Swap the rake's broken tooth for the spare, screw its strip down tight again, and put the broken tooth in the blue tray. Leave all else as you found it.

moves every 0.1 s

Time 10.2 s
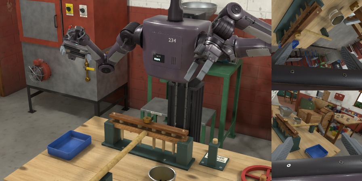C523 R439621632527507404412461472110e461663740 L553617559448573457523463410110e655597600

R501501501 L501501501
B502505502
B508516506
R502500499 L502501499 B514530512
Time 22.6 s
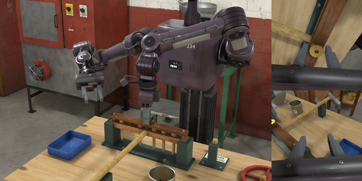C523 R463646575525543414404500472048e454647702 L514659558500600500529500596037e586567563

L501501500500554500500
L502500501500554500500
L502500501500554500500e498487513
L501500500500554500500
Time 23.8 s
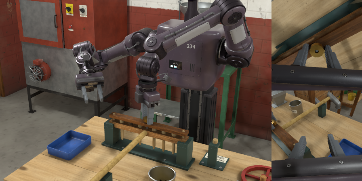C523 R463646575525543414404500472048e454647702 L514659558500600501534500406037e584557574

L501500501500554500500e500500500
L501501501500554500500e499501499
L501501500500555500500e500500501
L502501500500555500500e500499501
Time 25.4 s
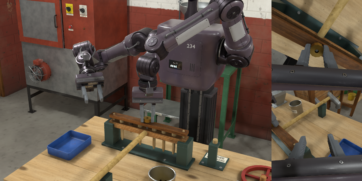C523 R463646575525543414404500472048e454647702 L514659558501600500400501504027e583555577

hold
L501500500500496500500
L501500500500477501500
L501500500500456501500
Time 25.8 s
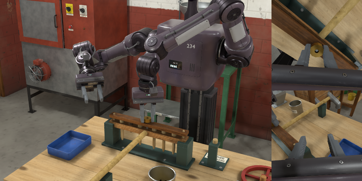C523 R463646575525543414404500472048e454647702 L514659558501600500401501489027e583555576

L501500500500447501500
L501500501500446501500
L501500501500446500500
L501500501500446500500
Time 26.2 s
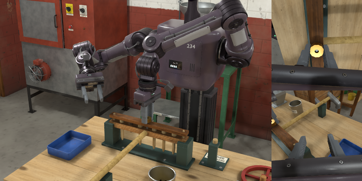C523 R463646575525543414404500472048e454647702 L514659558501600500450501414027e585560569

L501500500500446500500
L501500500499446500500
L501500501499446500500
L501500501500445500500
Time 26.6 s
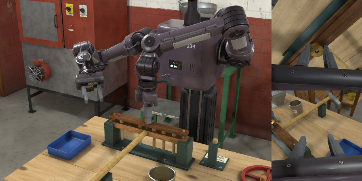C523 R463646575525543414404500472048e454647702 L514659558500600500520500402027e586566563

L501500501500446500500
L501500501499446500500
L501500501499446500500e499504498
L501500501500446500500e499498502
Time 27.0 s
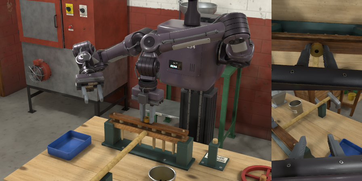C523 R463646575525543414404500472048e454647702 L514659558500600501591500458027e587571559

L502500501499446500500e499498502
L502500501500445499500e499501500
L501500501500445499500e498501501
L501500500499446499500e498498502
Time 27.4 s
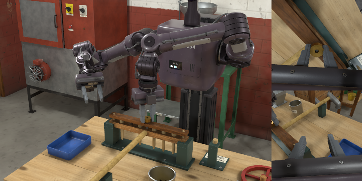C523 R463646575525543414404500472048e454647702 L514659558500600501595500530027e587571560

L501500500500446499500e498499501
L501500500500446499500e498498502
L502501501500446499500e499500501
L502500501500445499500e499500501
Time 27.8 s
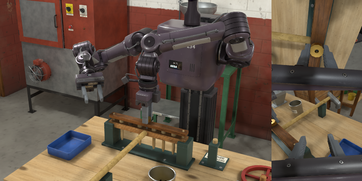C523 R463646575525543414404500472048e454647702 L514659558500600500532500595027e587571560

L502500501500445499500e498501500
L502500501500446499500e498500500
L502500501500446500500e498499501
L502500501500449500500e499500501
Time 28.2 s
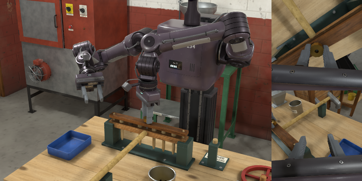C523 R463646575525543414404500472048e454647702 L514659558500600500452500588027e587571560

L501500501500469500500
L501500500500489500500
hold
hold
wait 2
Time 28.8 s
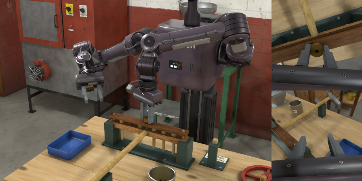C523 R463646575525543414404500472048e454647702 L514659558500600500436500577027e587571559

hold
hold
hold
L501500500500500500510
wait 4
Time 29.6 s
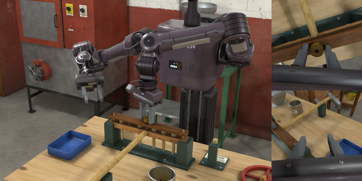C523 R463646575525543414404500472048e454647702 L514659557500600500436500577037e587571560

hold
L501500501500513500500
L501500501500535500500e499491507
L502501501500550500500
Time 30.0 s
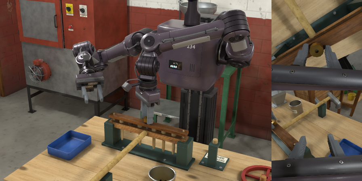C523 R463646575525543414404500472048e454647702 L513659557500600500458500591037e586569561

L502501501500554500500
L501500500500554500500e498487511
L501500500500554500500
L501500501500554500500e497487513
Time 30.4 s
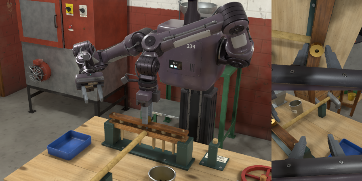C523 R463646575525543414404500472048e454647702 L514659558500600500548500588037e586564565

L501501501500554500500
L501501501500554500500
L501500500500555500500e497488515
L501500500500555500500
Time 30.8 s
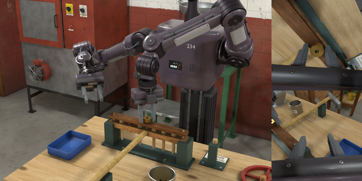C523 R463646575525543414404500472048e454647702 L514659557501600500594499533037e584559572

L502500501500554501500e499493508
L502501501500554501500e501499501
L501501500500554500500e500500500
L501501500500554500500e499500501
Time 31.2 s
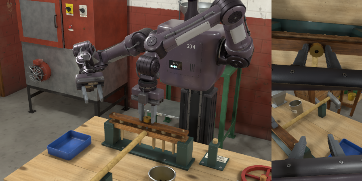C523 R463646575525543414404500472048e454647702 L514659558500600500582500443037e584557574

L501500500500554500500e500500500
L501500501500554500500e500501499
L501500501500554500500e499500500
L501501500500555500500e499499501
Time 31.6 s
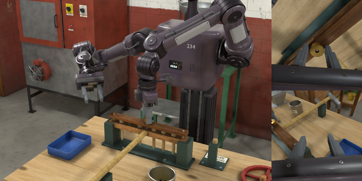C523 R463646575525543414404500472048e454647702 L514659558500600500513500401037e584557574

L501501500501555500500e500499501
L502501501501554500500e500500500
L502500500500554500500e501502498
L501500500500554500500e500501498
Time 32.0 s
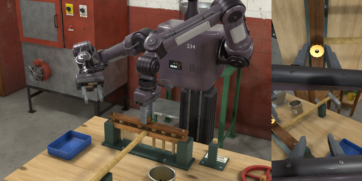C523 R463646575525543414404500472048e454647702 L514659557500600500435500424037e584557574

L501501501500554500500e499500500
L501501501500554500500e500499501
L501500500500554500500
L501500500500542500500
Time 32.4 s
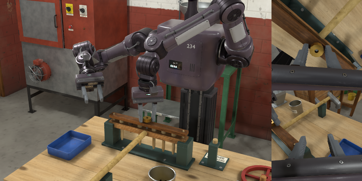C523 R463646575525543414404500472048e454647702 L514659557501600500400501494037e584556576

L502501501500520500500
hold
hold
L501500500500500500463
hold
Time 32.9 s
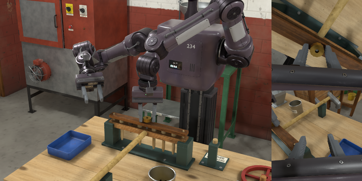C523 R463646575525543414404500472048e454647702 L514659557501600500400501504037e583555577

hold
hold
hold
hold
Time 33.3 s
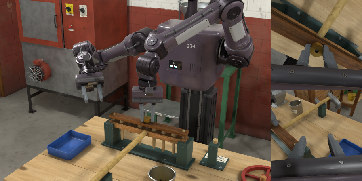C523 R463646575525543414404500472048e454647702 L514659557501600500400501504027e583555577

L501501501500487501500
L501501501500465501500
L501501501500450500500
L501501501500446500500
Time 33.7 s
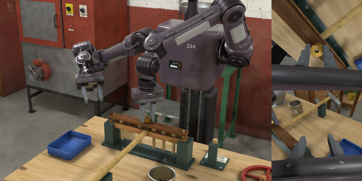C523 R463646575525543414404500472048e454647702 L514659558501600500409501460027e584557573

L501501501500446500500
L501501500500446500500
L501501500500446500500
L501501500500446500500
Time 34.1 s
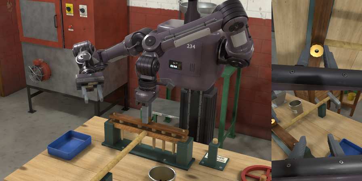C523 R463646575525543414404500472048e454647702 L514658558500600500468501405027e586563566

L501501501499445500500
L501501501499445500500
L501501501500446500500
L501501501500446500500e500510493
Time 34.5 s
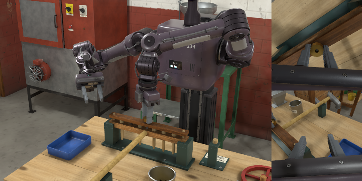C523 R463646575525543414404500472048e454647702 L514658557500600501549500413027e587569561

L501501501499446500500e499505497
L501501501500446500500e499503498
L501501501500446500500e498500501
L501501501500446499500e498500501
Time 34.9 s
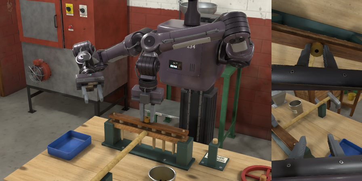C523 R463646575525543414404500472048e454647702 L514658557500600500598500478027e587570560

L501501501500446499500e498499501
L501501501500445500500e498499501
L501501501500445500500e498501501
L501501501500445499500e498502500
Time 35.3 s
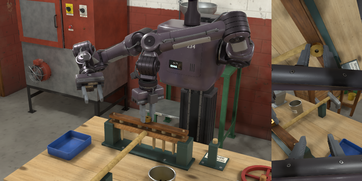C523 R463646575525543414404500472048e454647702 L514658557500600500581500558027e587570560

L501501501500446500500e498502499
L501501501500446500500e498499501
L501501501500446500500e498500501
L501501501500446500500e499500501
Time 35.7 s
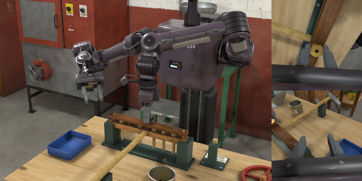C523 R463646575525543414404500472048e454647702 L514658558500600500512500599027e587570560

L501501501500445500500e499502499
L501501501500445500500e499501499
L501501500500458500500
L501501500500480500500
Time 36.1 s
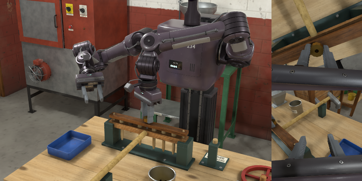C523 R463646575525543414404500472048e454647702 L514658558500600500440500580027e587571560

hold
hold
L501501500500500500510
hold
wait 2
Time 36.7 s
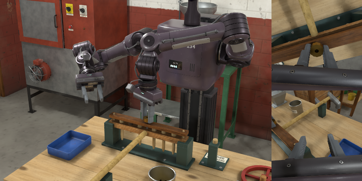C523 R463646575525543414404500472048e454647702 L514658558500600500437500577030e587571559

hold
hold
L501500501500504500500
L501500501500523500500e499493506
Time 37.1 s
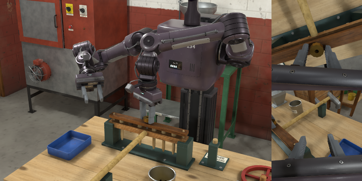C523 R463646575525543414404500472048e454647702 L514658557500600500443500582037e586571559

L501500501500544500500
L501500501500553500500e499487510
L502501501500554500500
L502501501500554500500
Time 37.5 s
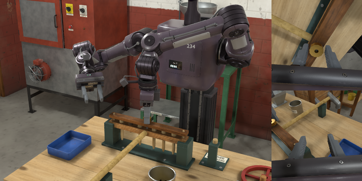C523 R463646575525543414404500472048e454647702 L514658558501600500519500598037e586566564

L501500500500554500500e498487512
L501500500500554500500
L501501501500555500500
L502501500500554500500e498488514
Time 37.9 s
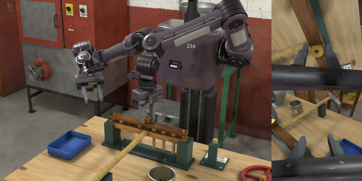C523 R463646575525543414404500472048e454647702 L514658558501600500586500552037e585561569

L502500500500554500500
L501500500500554500500
L501501501501554500500e499496505
L501501500501554501500e501500500
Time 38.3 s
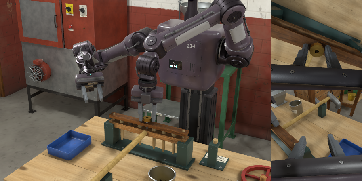C523 R463646575525543414404500472048e454647702 L514658558501600500596500472037e584557574

L501500500500554501500e501501499
L502500500500554500500e500501499
L501500501500554500500e499500501
L501501501500554500500e499499501
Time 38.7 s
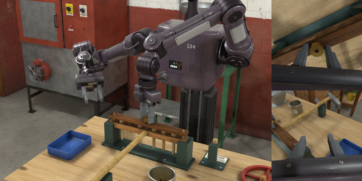C523 R463646575525543414404500472048e454647702 L514658558500600500543500410037e584557574

L501501501500555500500e500500500
L501501500500555501500e500500499
L501500500500554501500e500499501
L502500500500554500500e499499502
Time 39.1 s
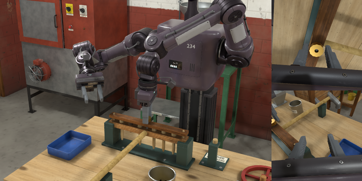C523 R463646575525543414404500472048e454647702 L514658557500600500472500404037e584556574

L502501501500554500500e499501500
L501501501500554500500e500501499
L501500500500554500500e499500501
L501500500500555500500e499499502
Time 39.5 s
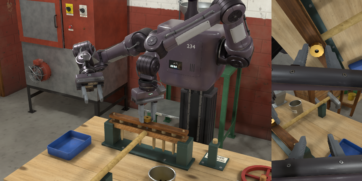C523 R463646575525543414404500472048e454647702 L514658558500600500410500457037e584556575

L501500501500551500500
L501501501500531500500
hold
L502501500500501500500
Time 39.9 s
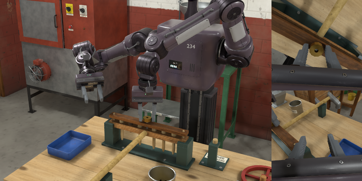C523 R463646575525543414404500472048e454647702 L514658558500600500400500504037e583555577

L502501500500500500463
hold
hold
L501500500
hold
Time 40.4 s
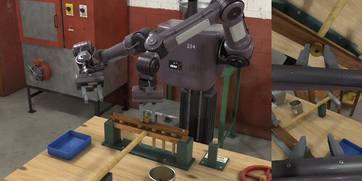C523 R463646575525543414404500472048e454647702 L514658558500600500400500504028e584555577

hold
L501500500500496500500
L501500500500477500500
L501500500500456500500
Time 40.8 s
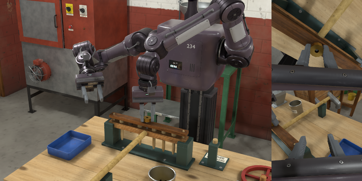C523 R463646575525543414404500472048e454647702 L514658558500600500401500489027e584556575

L501500501500447500500
L501500501500446500500
L501500501500446500500
L501500501500446500500
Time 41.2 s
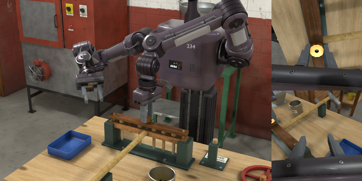C523 R463646575525543414404500472048e454647702 L514658557500600500441500419027e585561569

L501500501500446500500
L502500501500446500500
L501500501500446500500
L501500501500445500500e500510492
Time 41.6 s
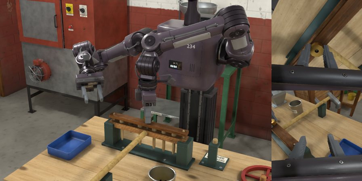C523 R463646575525543414404500472048e454647702 L514658558500600500509500400027e586567563

L501500501500445500500
L501500501500446500500
L502500500500446500500e499504497
L502500500500446500500e499499501
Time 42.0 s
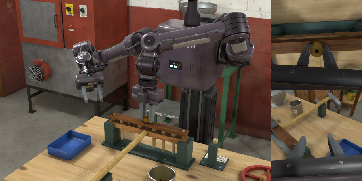C523 R463646575525543414404500472048e454647702 L514658557500600500586500449027e587570560

L501500501500446500500e498500501
L501500501500446499500e498500501
L501500501500445500500e498501500
L501500501500445500500e499498502
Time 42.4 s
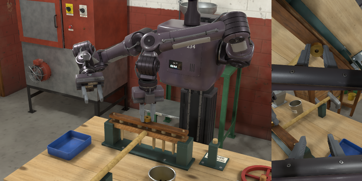C523 R463646575525543414404500472048e454647702 L514658557500600500595500530027e587571560

L501500501500446500500e498499502
L501500501500446500500e498500501
L501500501500445500500e499499501
L501500501500445500500e499500500
